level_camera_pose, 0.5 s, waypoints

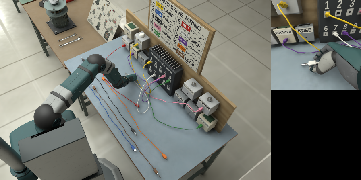R -41 1343 1116, -19 72 67, 97 6 22, 15, tips 15 26 124, 15 68 125, 6 44 74. Base. Camera 2158, 0 80 59, 100 0 0
R490836529481572567597506522015t500500500i500500500m500500500 B500500500

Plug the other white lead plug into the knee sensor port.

R490836529481572567597506522008t501504500i500495500
